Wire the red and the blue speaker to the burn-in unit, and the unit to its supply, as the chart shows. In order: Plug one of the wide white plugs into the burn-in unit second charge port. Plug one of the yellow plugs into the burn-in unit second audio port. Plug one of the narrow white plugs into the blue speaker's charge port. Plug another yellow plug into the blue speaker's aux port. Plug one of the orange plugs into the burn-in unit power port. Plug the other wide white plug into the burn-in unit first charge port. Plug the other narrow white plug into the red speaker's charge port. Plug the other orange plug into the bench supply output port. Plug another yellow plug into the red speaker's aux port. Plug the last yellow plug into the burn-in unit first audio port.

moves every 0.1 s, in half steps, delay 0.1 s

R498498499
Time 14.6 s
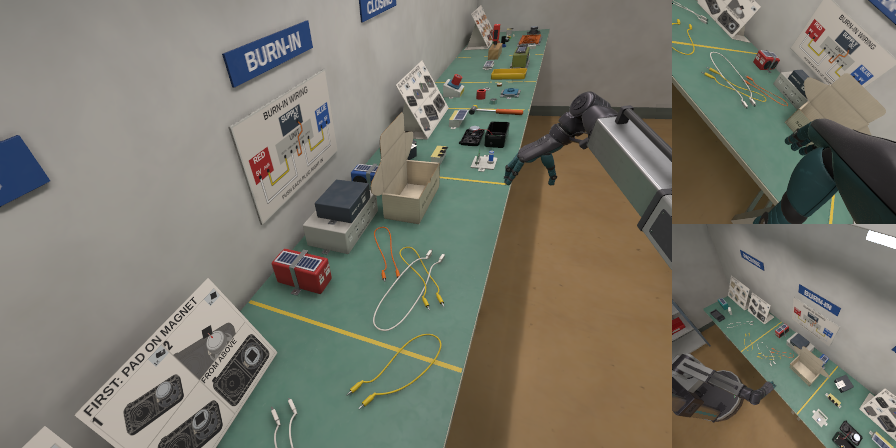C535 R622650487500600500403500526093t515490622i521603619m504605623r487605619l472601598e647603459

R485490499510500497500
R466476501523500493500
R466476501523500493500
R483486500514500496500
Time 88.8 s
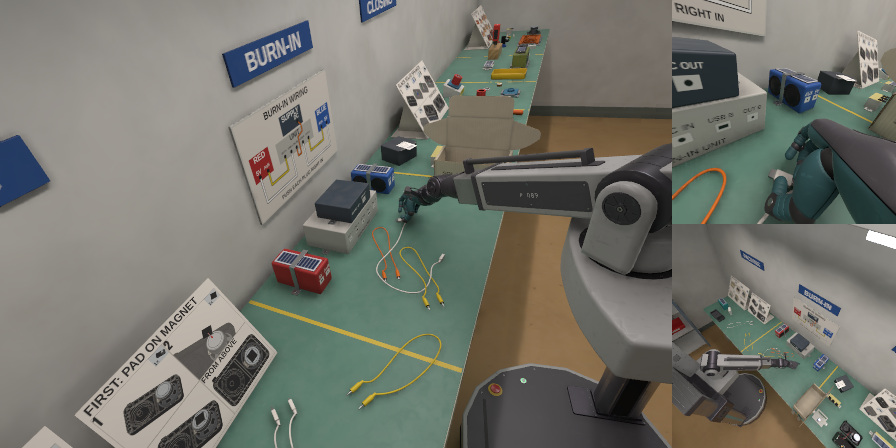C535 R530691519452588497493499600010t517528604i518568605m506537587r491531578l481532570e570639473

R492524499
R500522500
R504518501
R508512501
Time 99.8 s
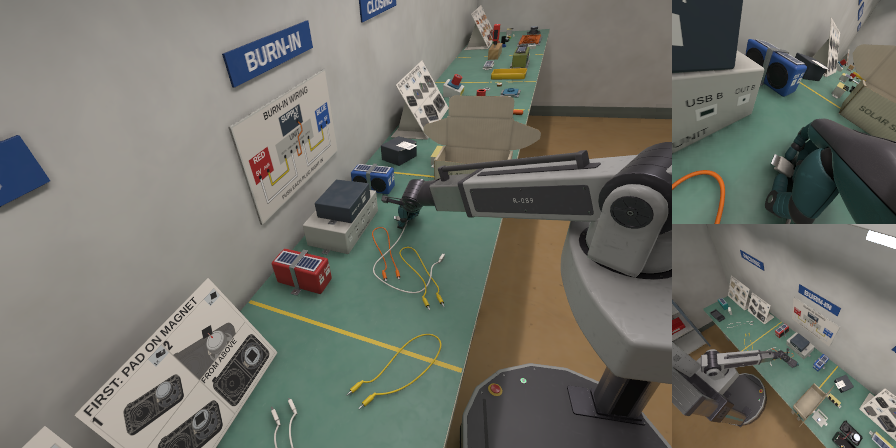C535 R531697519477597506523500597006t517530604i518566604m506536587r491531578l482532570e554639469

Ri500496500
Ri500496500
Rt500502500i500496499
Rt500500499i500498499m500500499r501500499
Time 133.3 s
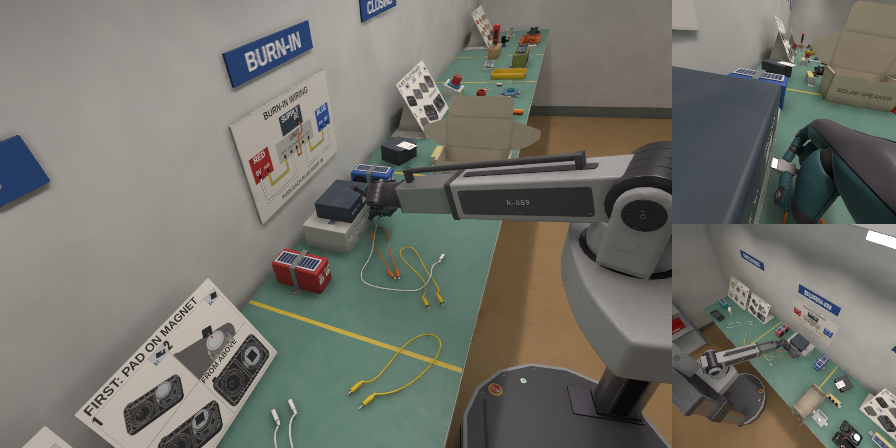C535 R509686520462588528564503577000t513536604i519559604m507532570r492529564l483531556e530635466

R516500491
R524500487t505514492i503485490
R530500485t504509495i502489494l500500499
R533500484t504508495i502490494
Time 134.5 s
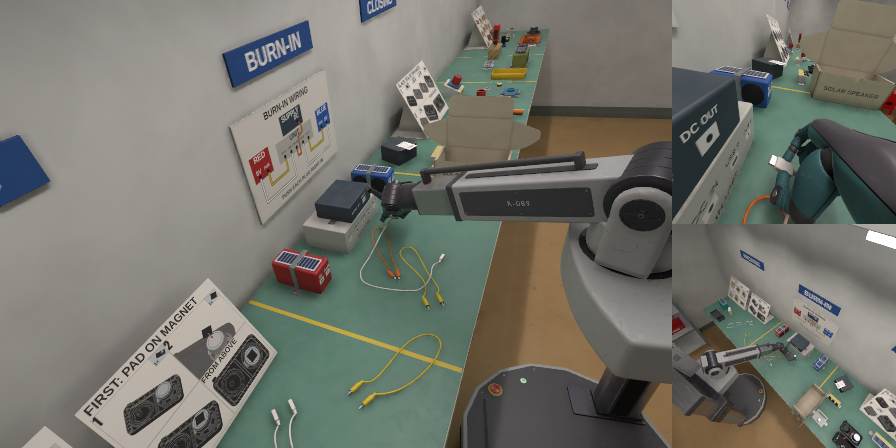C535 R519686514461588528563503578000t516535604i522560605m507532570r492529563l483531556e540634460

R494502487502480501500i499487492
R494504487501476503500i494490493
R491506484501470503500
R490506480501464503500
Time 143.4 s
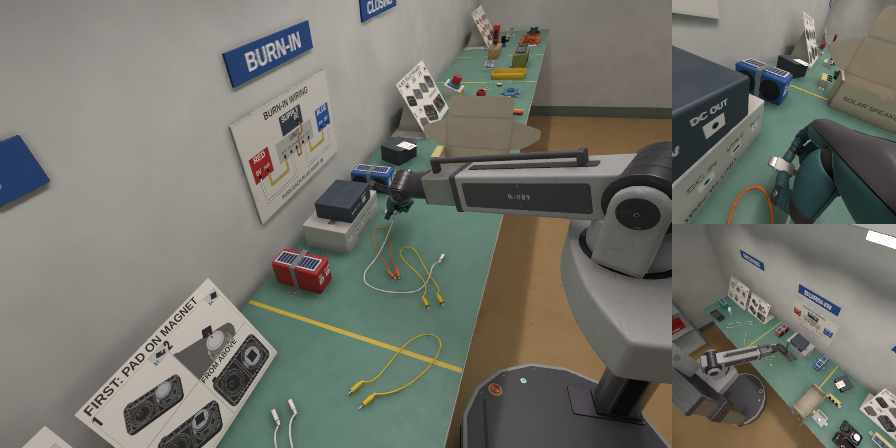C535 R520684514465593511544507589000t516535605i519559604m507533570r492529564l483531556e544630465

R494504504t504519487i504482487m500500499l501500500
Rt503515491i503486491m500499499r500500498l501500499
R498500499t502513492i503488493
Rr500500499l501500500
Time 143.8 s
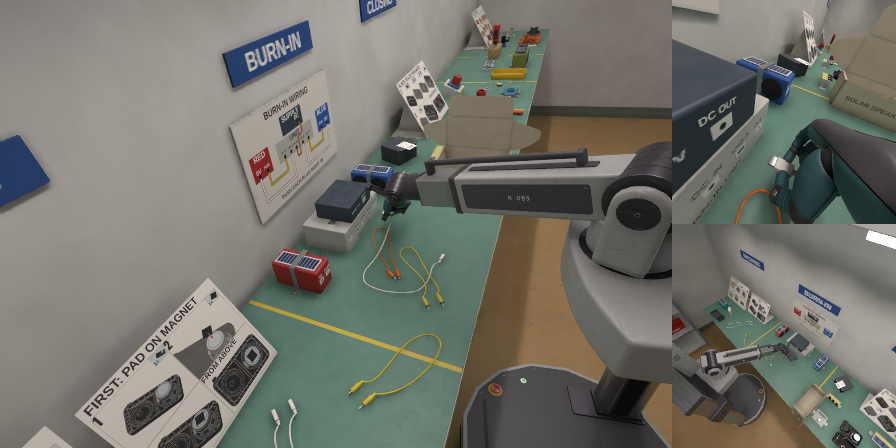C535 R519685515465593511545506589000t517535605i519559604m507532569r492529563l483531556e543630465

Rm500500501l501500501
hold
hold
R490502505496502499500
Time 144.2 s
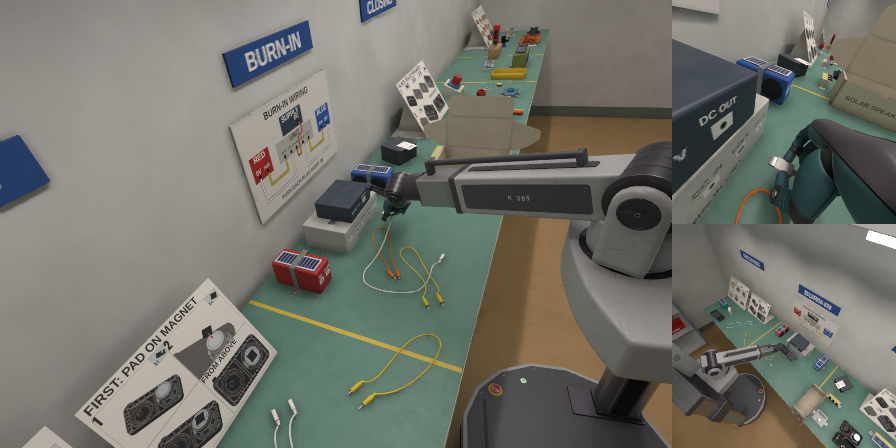C535 R519685514465593511545506589000t517535605i519559604m507532570r492529563l483531555e543630465

R480506510494504500500
R473506512494504500500
R473506512494502498500
R475506512494502498500
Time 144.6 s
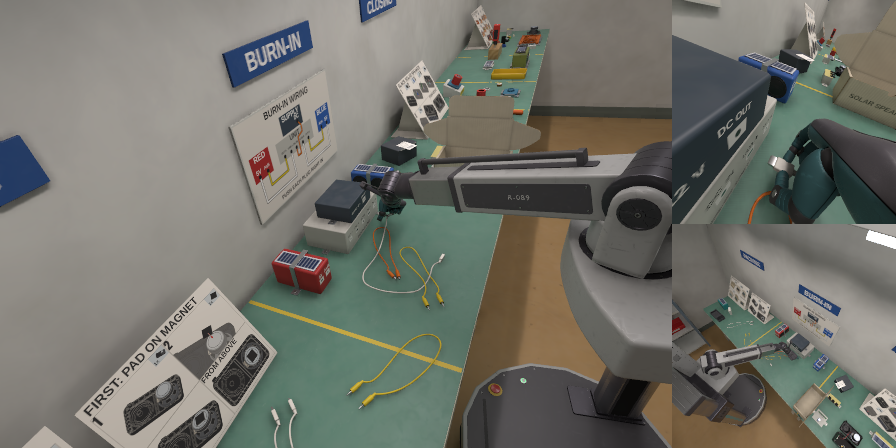C535 R515686516466594508547509588000t517535605i519559604m507532570r492529563l483531555e539630468

R477504511494502500500
R483502507
R487502506
R492502506
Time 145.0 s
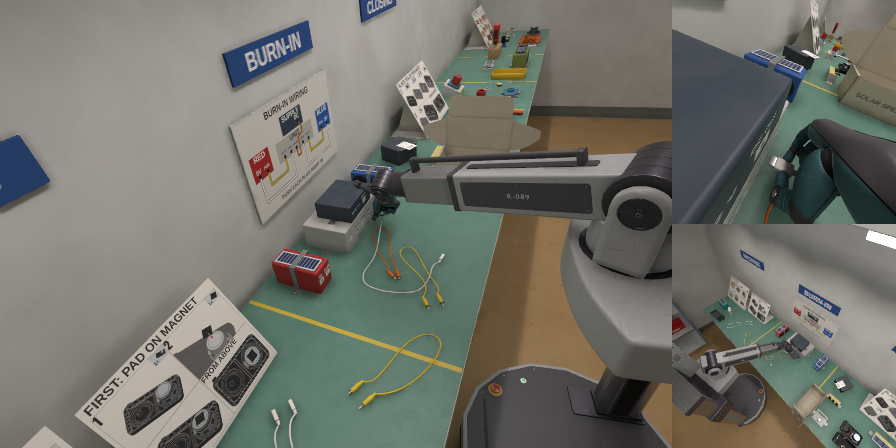C535 R511687518466594505548512587000t517535605i519559604m507532570r492529563l483531555e534630472

R492500504
hold
R495500502
R495500502
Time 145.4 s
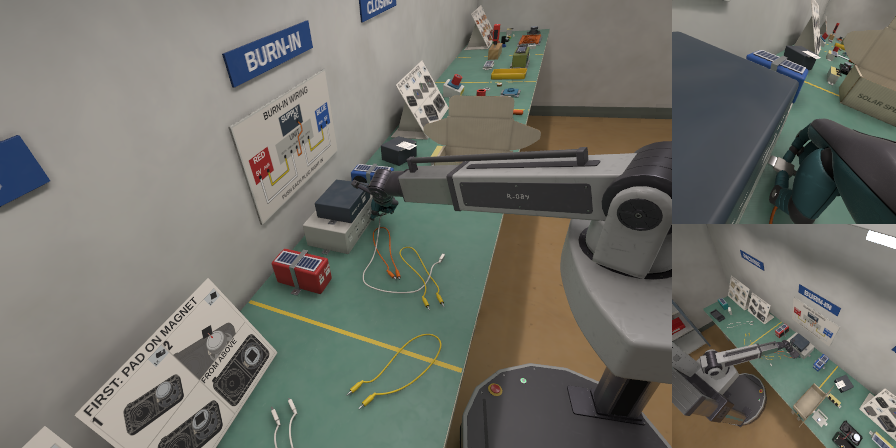C535 R510687519466594505548512587000t517535605i519559604m507532570r492529563l483531555e533631473

R495500502
hold
R496500501t502514491i503486491m500501500l500500502
Rt503517489i504484489
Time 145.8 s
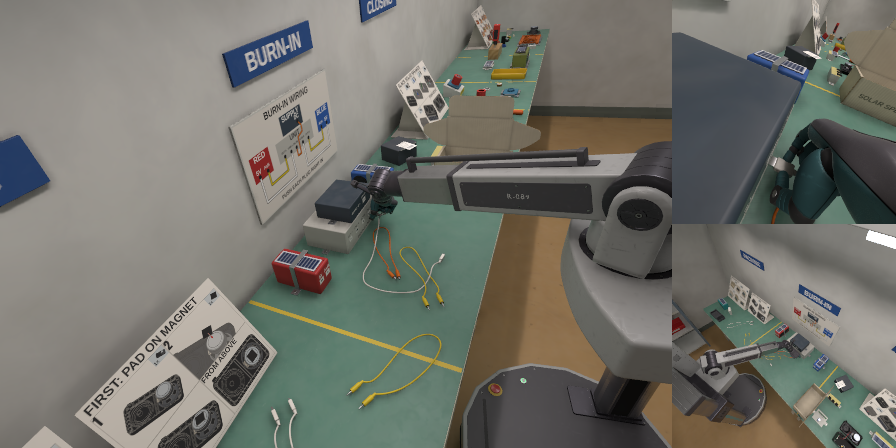C535 R509687519466594505548512587000t516535605i519559604m507532570r492529563l483531556e532631473

R497500501t503519488i504482487
Rt504521486i505480485l501500501
Rt504523484i505479483
Rt505525482i506477482
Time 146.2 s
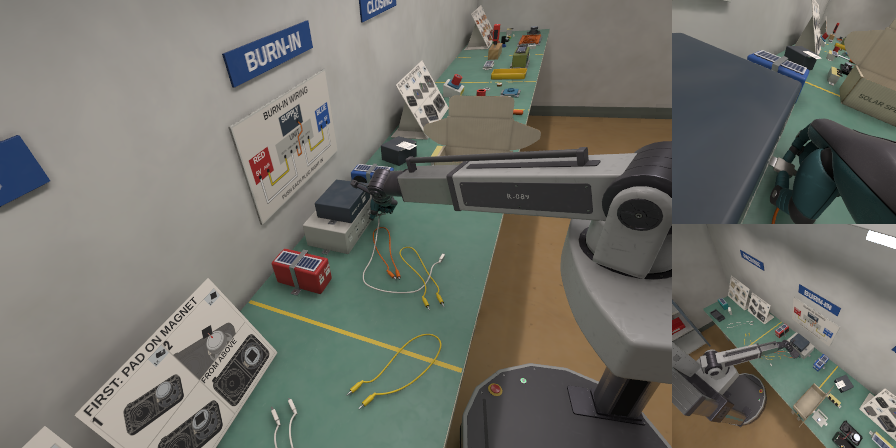C535 R509687519466594505548512587000t516535605i519559604m507533570r492529563l483531556e532631473

hold
hold
R496500501498502499500
R493500502496508499500
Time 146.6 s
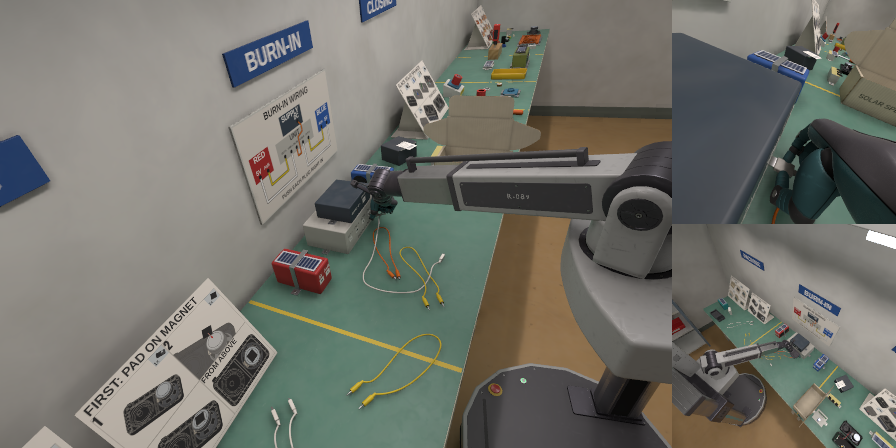C535 R509687519466594505548512587000t516535605i519559604m507533570r492529563l483531556e532631473

R490502505496516501500
R487502506494518500500
R487502506494518500500
R487502506496512501500
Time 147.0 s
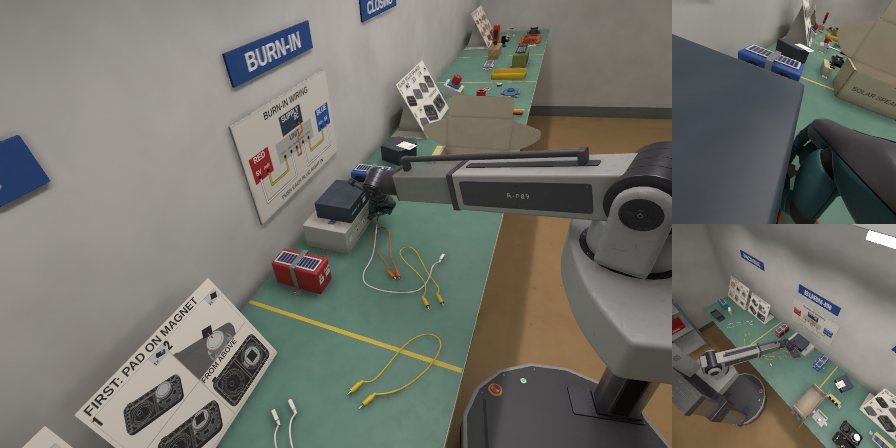C535 R508687520467594506558516580000t515535605i519558604m507533570r492529563l483531556e528630475

R485502507
R482502509
R482502509
R485502507
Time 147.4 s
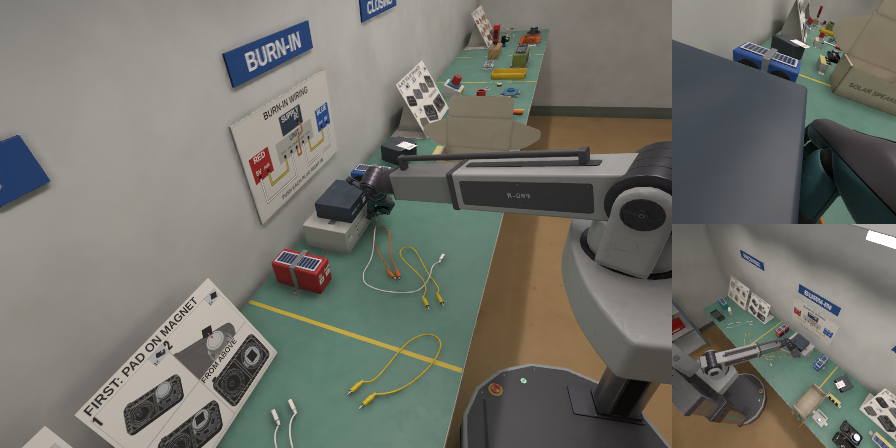C535 R507687520467594506560517578000t513535605i519558604m507533570r492529563l483531556e526630476

hold
hold
R493502502498504499500
R497502501496508499500
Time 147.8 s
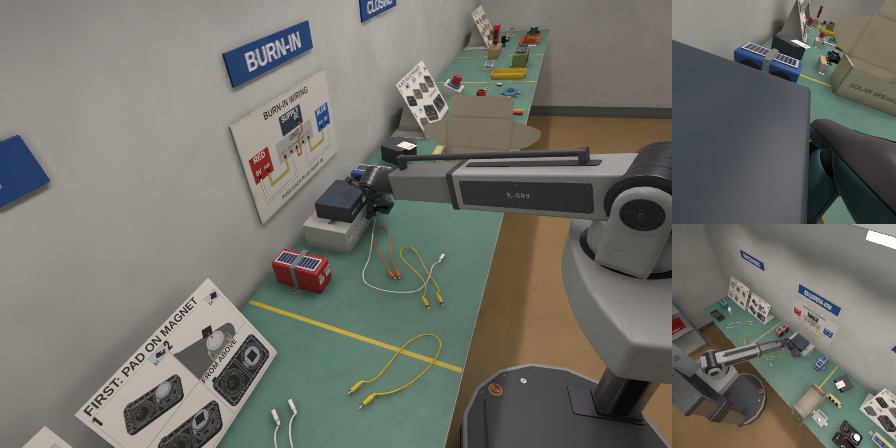C535 R507687520467594506560517578000t513535605i519558604m507533570r492529563l483531556e526630477

R500500500
R503500499498502499500
R503500499
hold
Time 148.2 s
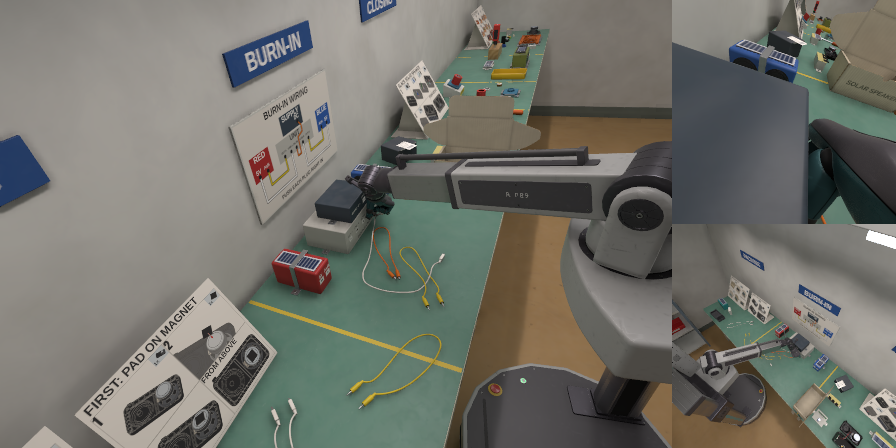C535 R507687520467594505563518576000t514535605i519558604m507533570r492529563l483531556e526629477

hold
R503500499
hold
R503500499
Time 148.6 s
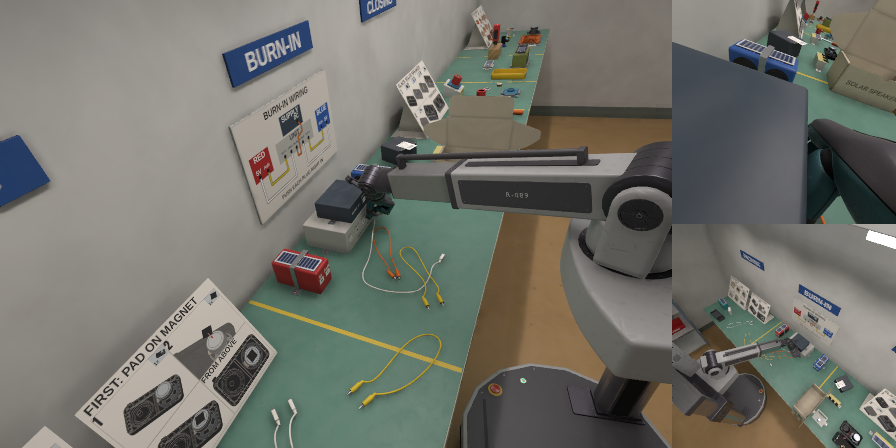C535 R507687520467594505563518576000t515535605i519558604m507533570r492529563l483531556e526629477

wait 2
Rt506523484i505480484m500500502r499500501l500500502
R502498501t504513491i502490493m500500506r499501506l501499505
R504492499t502500498i499503500m500502509r499502512l500500509
R509482499t502494500i499508501m499502509l500502512
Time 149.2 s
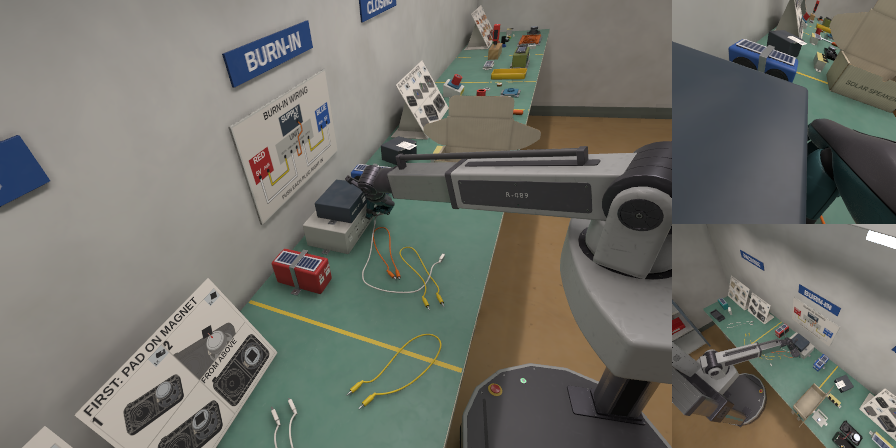C535 R507687520467594505563518576000t515535606i519559604m507532573r492529567l483530559e526629477

R513470498t503493500i499509501r499502508
R516460497t502493501i499507501m500501503
R521454494t501498499i500502501m500501503r500501502
R528454493i500499500m500501503l500501502
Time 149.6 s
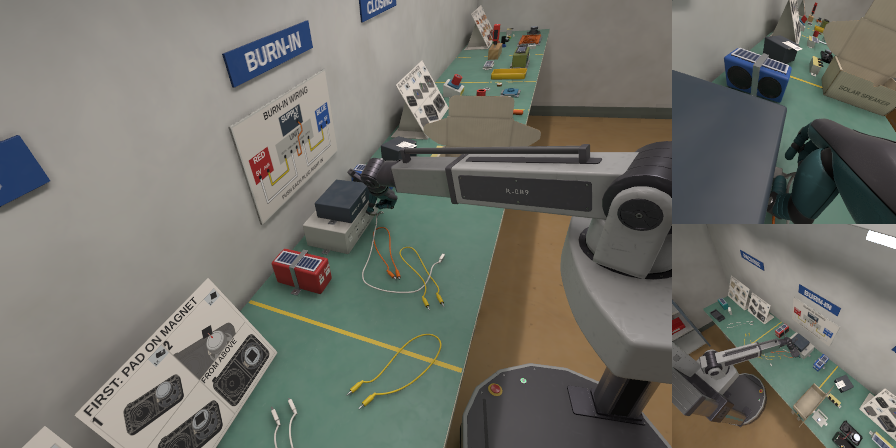C535 R511680519467594505563518576010t518527606i518568605m507535581r491531578l482532569e528624476

R522460493m500501503
R510468495t500501499m500501503l500500501
R503482499m500501503
hold
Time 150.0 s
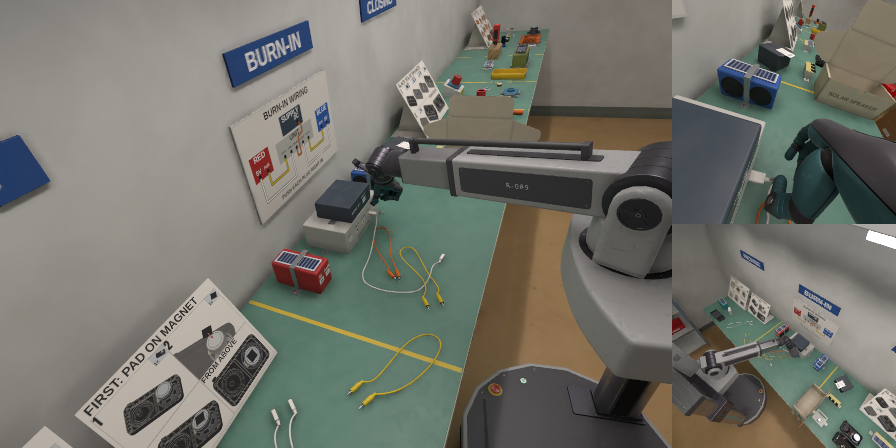C535 R515672518467594505563518576009t518528604i518567605m507536585r491532579l482532570e533617474

hold
Rm500500501
hold
B496496500
B490490500
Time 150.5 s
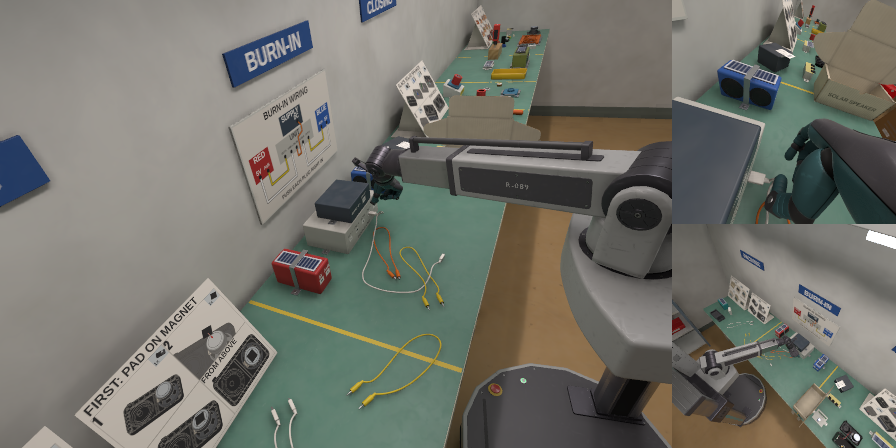C535 R515672518467594505563518576008t518528604i518567605m507536587r491532579l482532570e533616474

B483482500
B477475500
B471470500
B466466500
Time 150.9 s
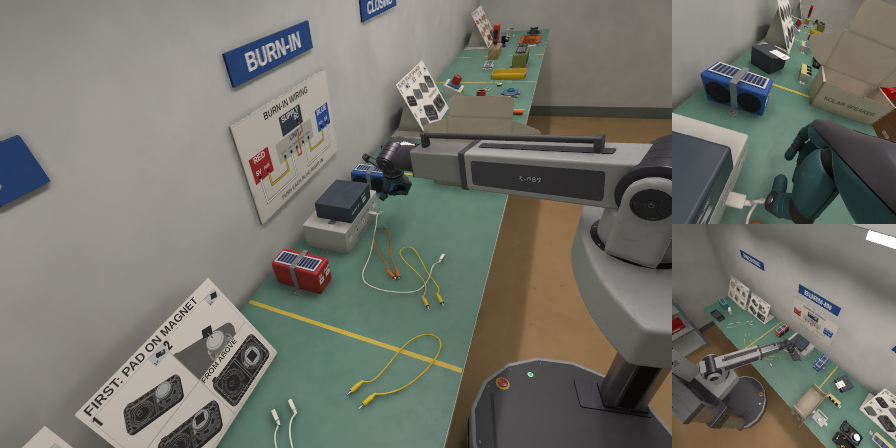C535 R527672526467594505563518576008t518528604i518567605m507536587r491532579l482532570e545616482

B463462500
B461459500
B461459500
B462460500
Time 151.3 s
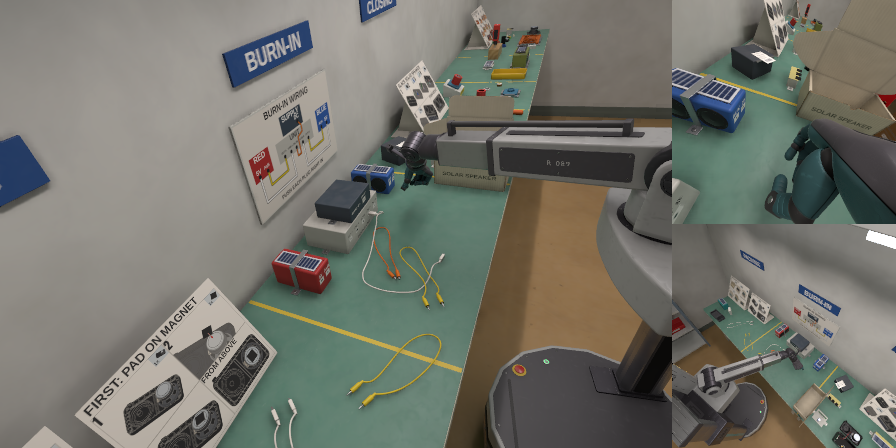C535 R547672538467594505563518576008t518528604i518567605m507536587r491532579l482532570e566616494

B464462500
B467466500
B472471500
B478477500
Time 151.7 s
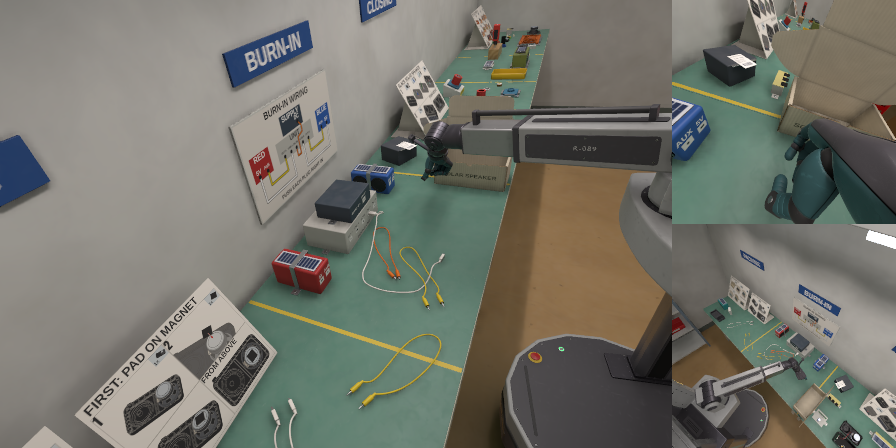C535 R565672549467594505563518576008t518528604i518567605m507536587r491532579l482532570e583616505

B485484500
B492492500
hold
hold
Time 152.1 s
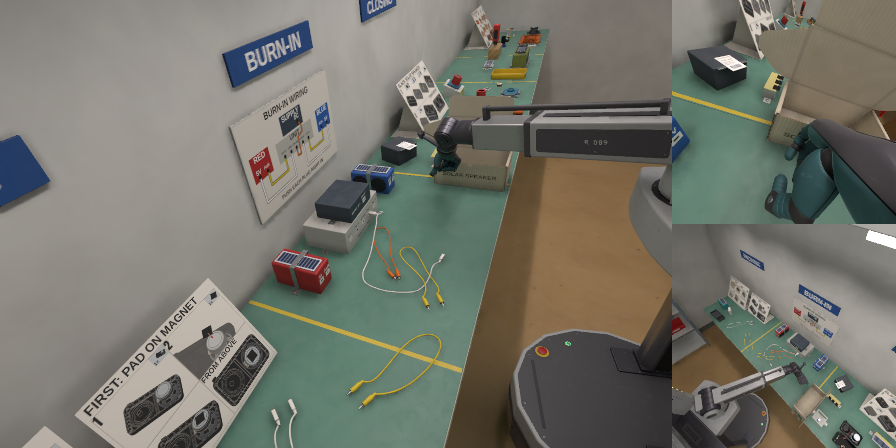C535 R570672552467594505563518576008t518528604i518567605m507536587r491532579l482532570e588616508

hold
hold
R494502481500492500500
R485504457500484500500t500503499i500497499m500500499r500499498l501500499
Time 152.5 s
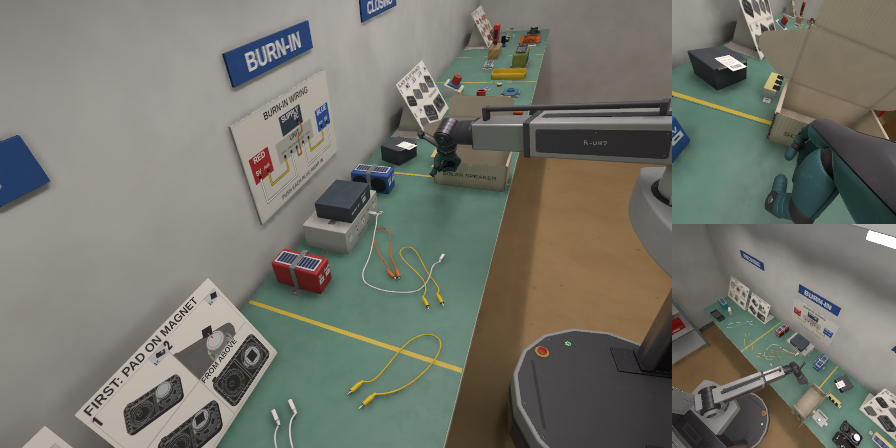C535 R570672551467594505562518576008t518528604i518567605m507536587r491532579l482532570e588616508

R480506436501474503500t500501500i500499500m500501500r500499499l501500500
R476506422501464503500t500503500i501497499m500500499
R470506407501452503500t500500501i500501500m500500501
R467508400501444504500i500501500
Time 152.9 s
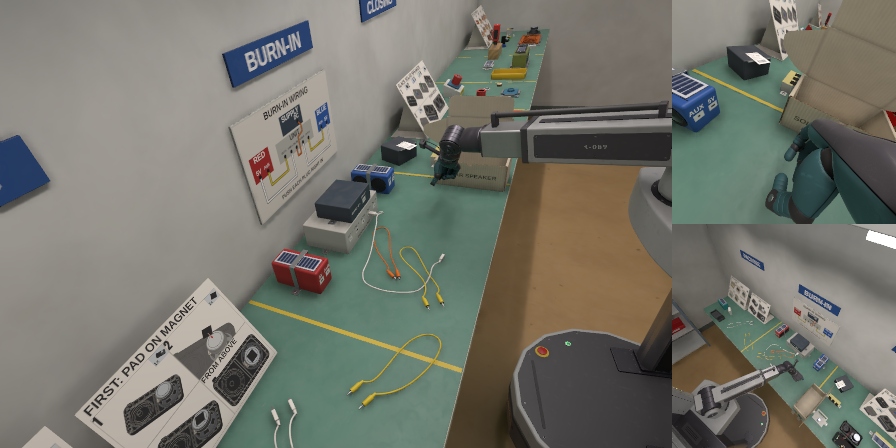C535 R564673534466594497539518590005t518531604i518565605m507536586r491531578l482532570e592617492

R462508400502440505500i500501500
R460506406502438505500
R458506412501436504500
R459508416501436504500
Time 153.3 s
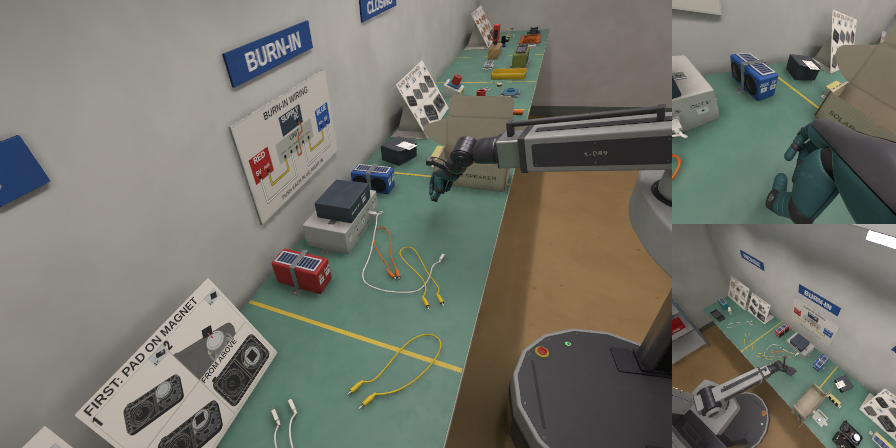C535 R556674512468593483494516599006t518530604i518566605m507536587r491531578l482532570e596619479

R463508417501438504500
R466506414501438504500
R469506411500436506500
R469508411500436506500
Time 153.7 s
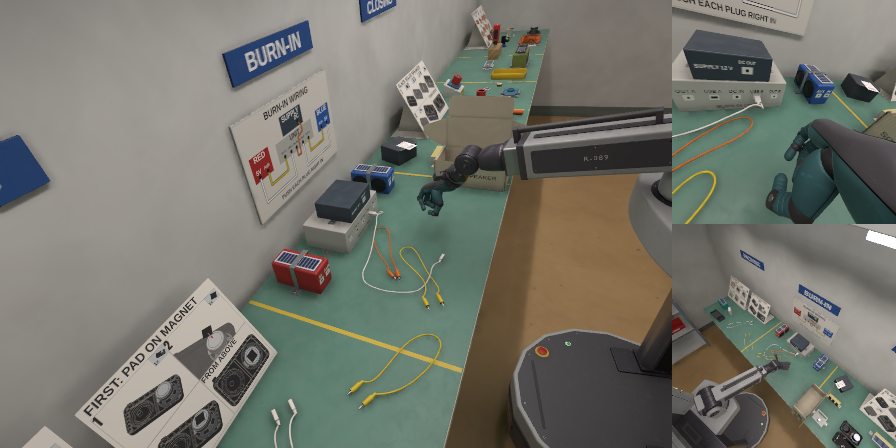C535 R549676493476593471450514586006t518530604i518566605m507536587r491531578l482532570e597620472

R469508411501436504500
R467506411501436504500
R469508407501436504500
R467510404501438504500
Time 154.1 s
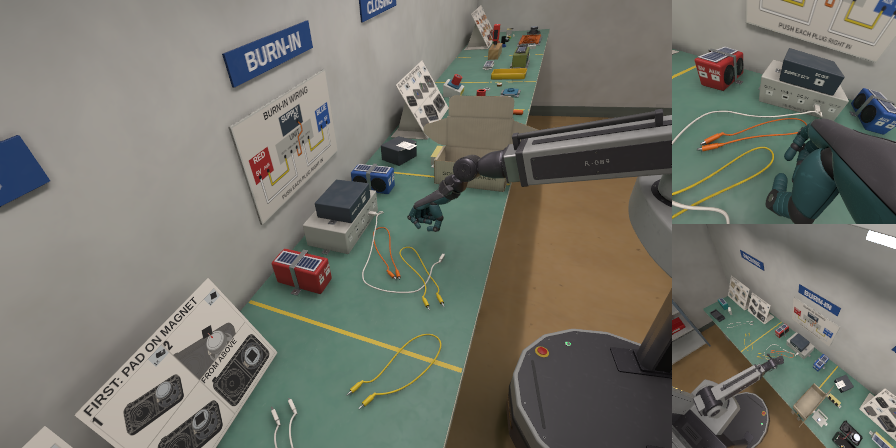C535 R543678473489593465416511554006t518530604i518566605m507536587r491531578l482532570e594622466

R470512397499438504500
R474512392499438504500
R476514390499440504500
R476516392499444504500
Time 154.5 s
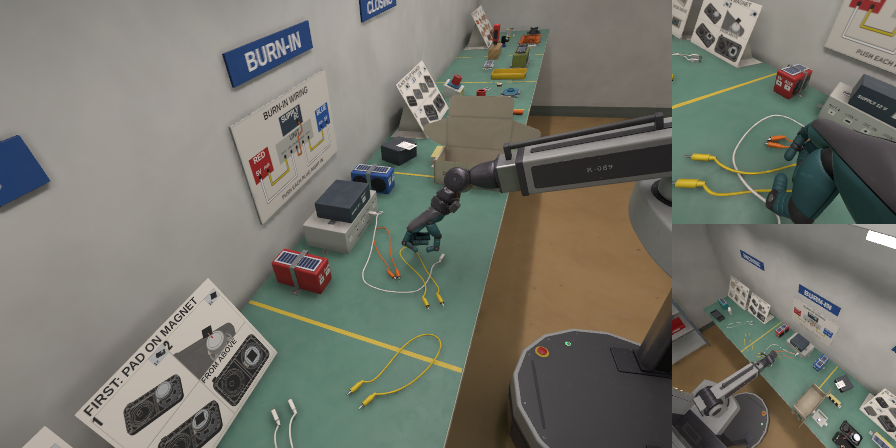C535 R538680450504593464401508512006t518530604i518566605m507536587r491531578l482532570e586625458

R478518404499454504500
R481520420499466504500
R488522443497478501500
R491522465497488501500
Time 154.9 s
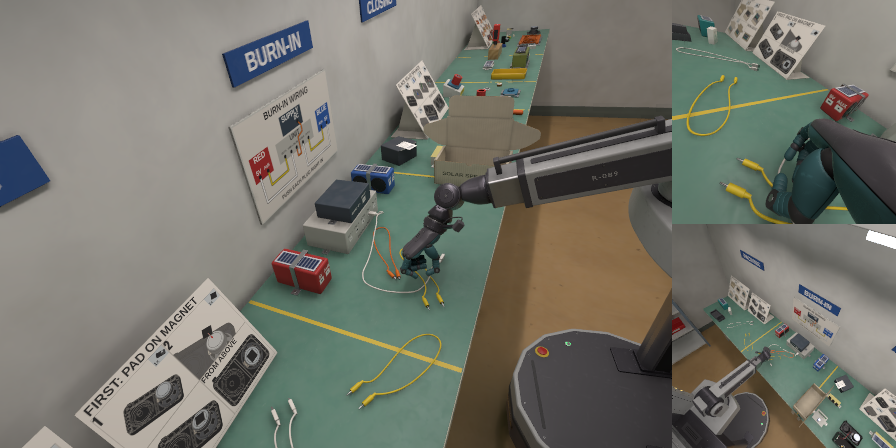C535 R535684433510594467401506487006t518530604i518566605m507536587r491531578l482532570e579628451

R494514485
hold
R498500499
hold
R500502500
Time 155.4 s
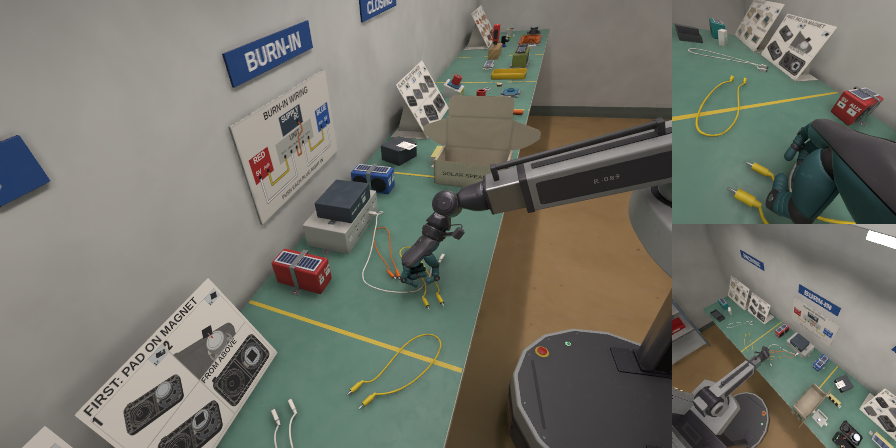C535 R534686430511593466402506483006t518530604i518566605m507536587r491531578l482532570e577631448

R502512488498498495500
R503524473494498492500
R503532472494500492500
R503534478494500492500
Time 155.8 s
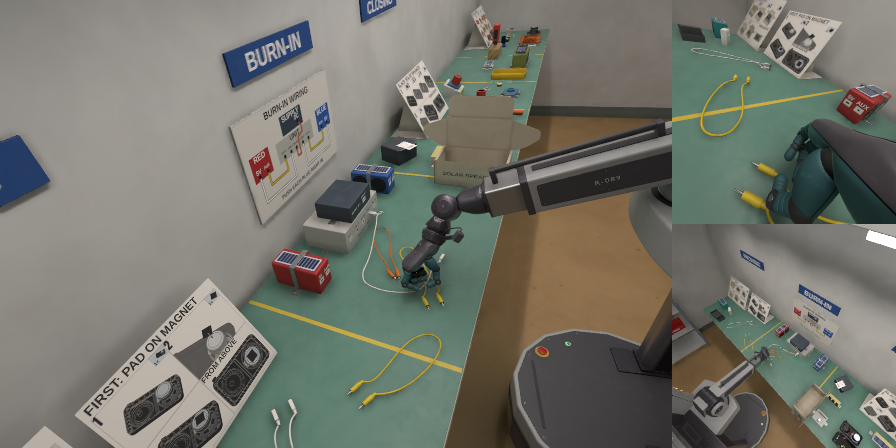C535 R535690426515592464402509482006t518530604i518566605m507536587r491531578l482532570e576634446

R501530485496500494500
R501526492
R501514498
R499504502
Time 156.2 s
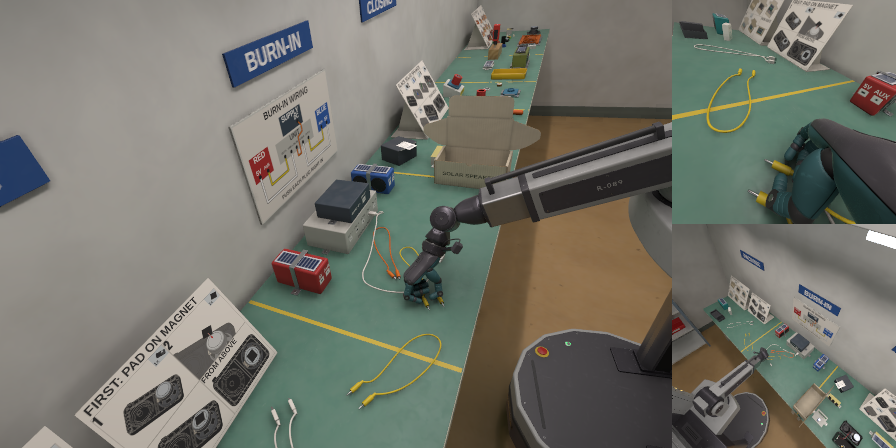C535 R535695423518591462402512482006t518530604i518566605m507536587r491531578l482532570e575638445

hold
Rt499500500
hold
Rt498499500
R499504502
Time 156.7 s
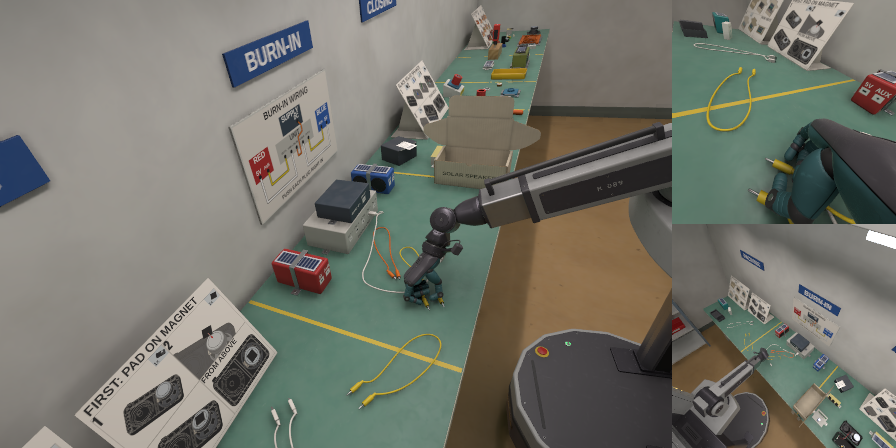C535 R535696423518591462402512482006t518530604i518566605m507536587r491531578l482532570e575638444

Rt499502500i500499500
Rt499505500i500496500
Ri500496500
Ri500496499
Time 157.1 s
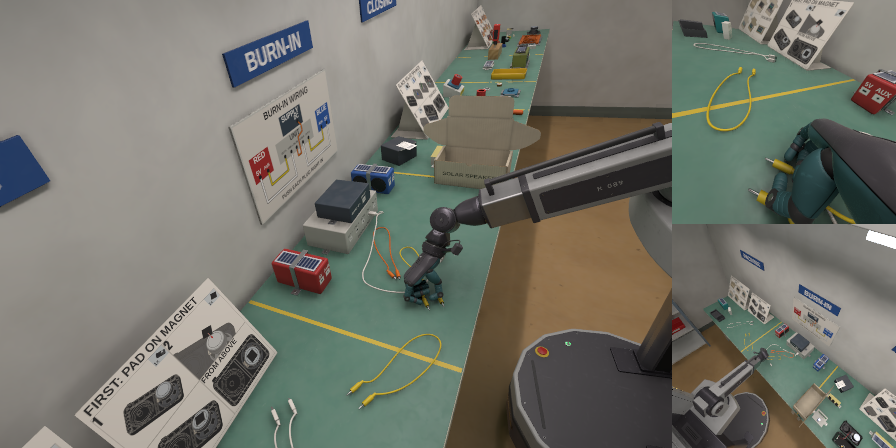C535 R535696423518591462402512482003t519532604i518564605m507536587r491531578l482532570e575638445

Ri501495499
Rt499502500
Rt499502500i501496499
Rt499503500i500496499
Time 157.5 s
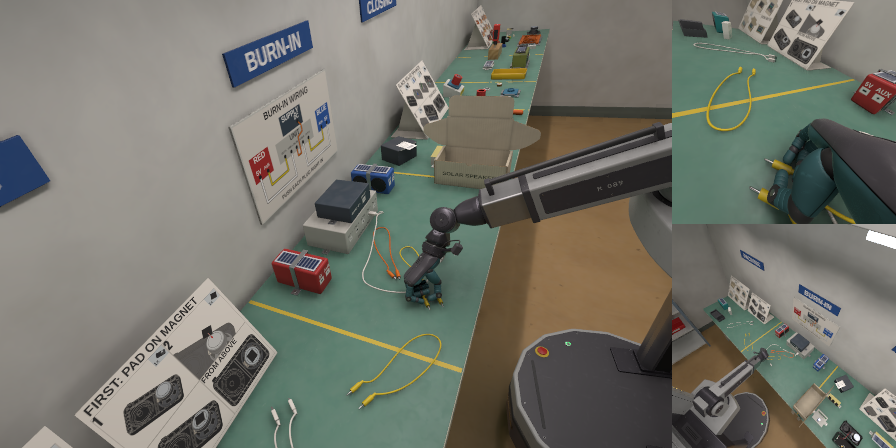C535 R535696423518591462402512482000t519535604i519558604m507536587r491531578l482532570e575639444

Rt499504500i500496499
Rt499501500i500498500
Rt500508495i502493495m500499498r500500498l500500499
R499504502t501517489i503486489m500498496r500499496l501499497
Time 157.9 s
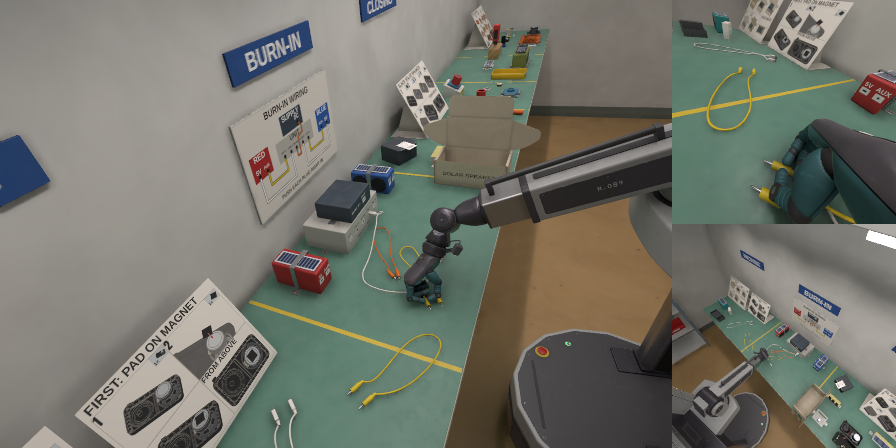C535 R535696423518591462402512482000t519536604i519556603m507536587r491531578l482532570e575639444

R499504502t502523483i504481483m500498496l502499496
Rm500498496r500499496l502499496
Rt502524481i504480483m500498496r500499496l502500496
R499506502t502525480m500498496r500499496l501499496
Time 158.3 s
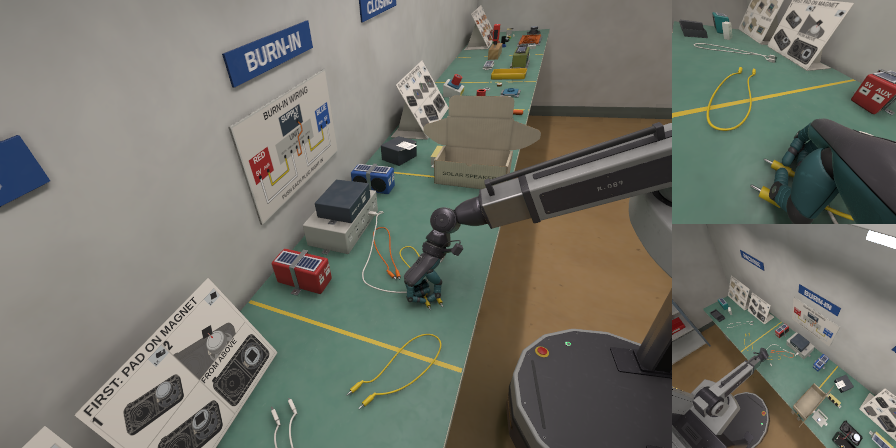C535 R535696423518591462402512482000t519537605i520555602m507534583r492530575l483531566e575639444

Rt502525479i504481485m500499496r500499496l501499496
Rm500499496r500499496l500499496
Rt502525478m500499496r500499496
Rm500499496r500499496l500501498
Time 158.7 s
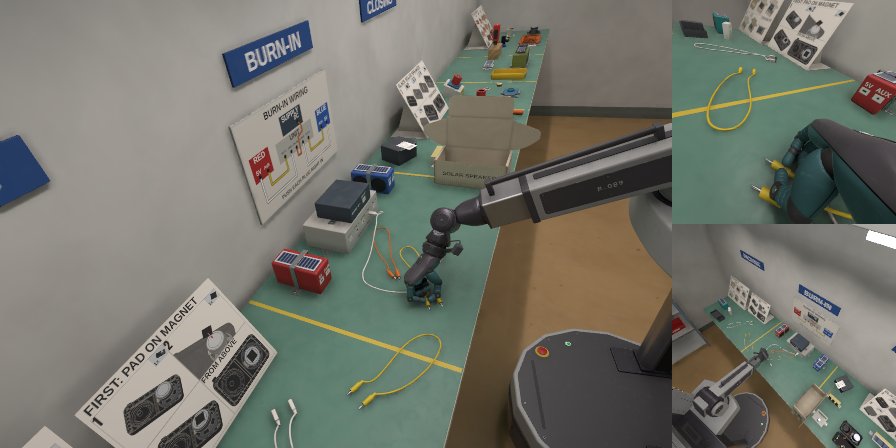C535 R535696423518591462402512482000t519537606i520554602m507532577r492529570l484530560e575639445

Rm500500496r500499496
hold
R499504502i504482486m500500497r500500497l500501499
R499502502t502520484i503486490r500500498
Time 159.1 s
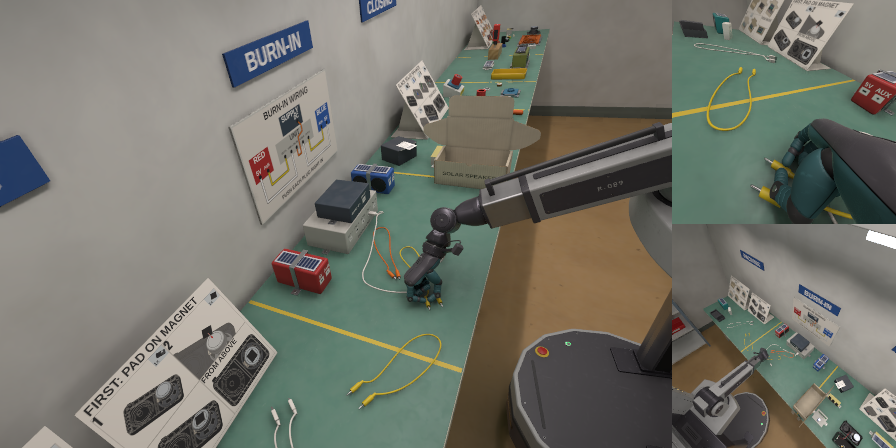C535 R535696423518591462402512482000t519537606i520554602m507532573r492528567l483531558e575639445

Rt500508495i501495497m500500501r500501500
Rt500499500i500500499r500500501l500499501
Ri500501500
Rt500498500
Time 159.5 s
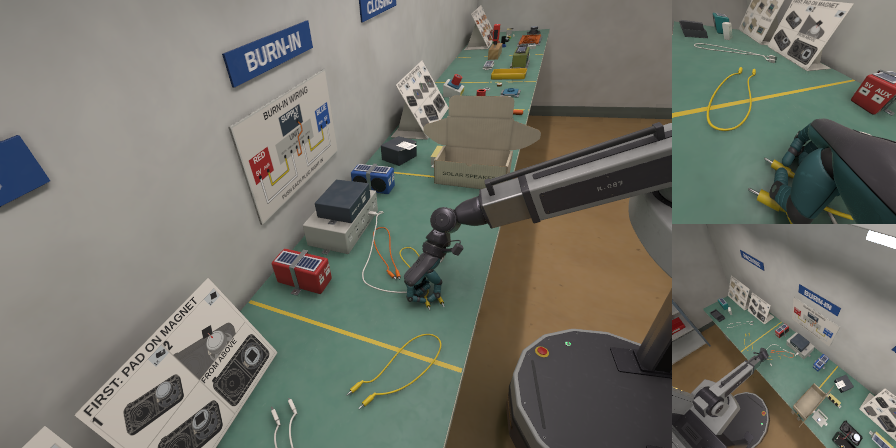C535 R535696423518591462402512482000t519537605i520555602m507532573r492528566l483531557e575639445

Rt500498500i500501500
Rt500496501i500503501
Rt499493501i499508502m500501503r500500503l500500502
Rt498490501i498509502m500502509r499502505l500501508
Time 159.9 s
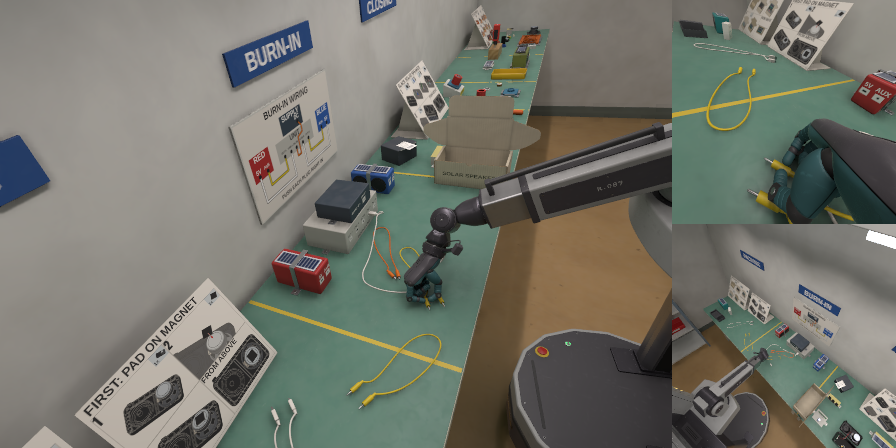C535 R535696423518591462402512482000t520534605i520558603m507532573r492528567l483530558e575639445

Rt497491501m500503509r500501505
Rt497494498i499503501m499503509r499502506
Rm500501503r500502504
R497502501t498499498m500501503r500501503l500501502
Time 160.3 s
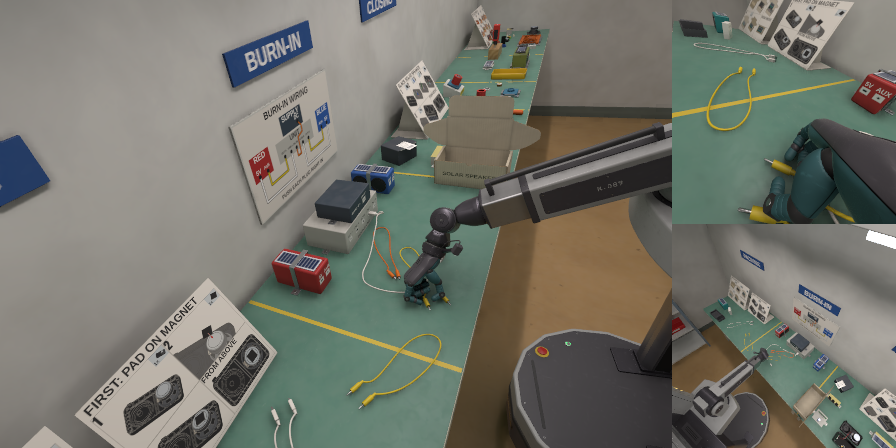C535 R535696423518591462402512482010t518525605i518565604m506535584r492530574l483531565e575639444

R492502499t498500499m500501502r500501503l500501502
R485504499t498501499l500501505
R484504499499500502500t499502499
R484502499498500506500t501504500m500501501
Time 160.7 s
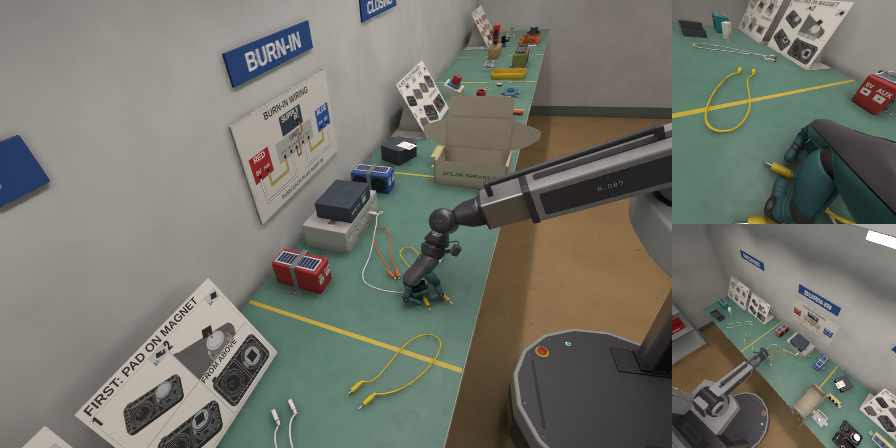C535 R534696423518591462402512482009t516525603i518563604m506536586r492531578l482532569e573639444

R486504497497500509500i499503502
R490506499497500514500t501503501i499504502
R494506500498500512500
R494504500497500509500i499505503
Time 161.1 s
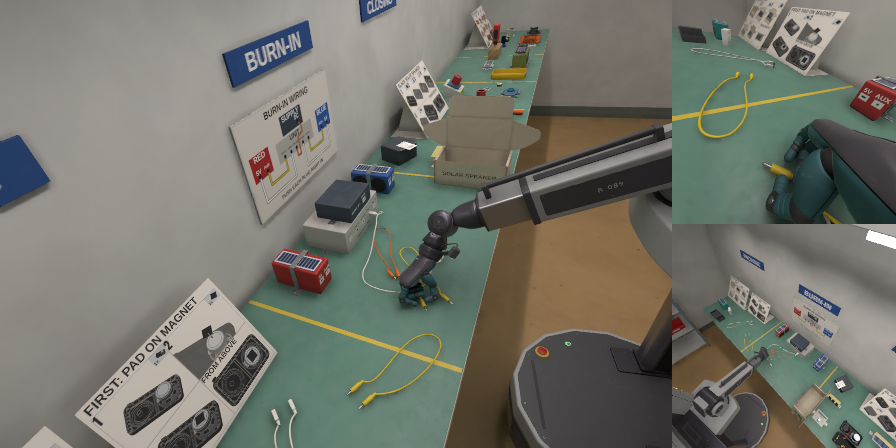C535 R531697422512591461402505482006t517529603i518563604m507536587r491531579l482532570e574641444

Ri499505503
Ri499505503
Rt500500501
R498506499i499506503
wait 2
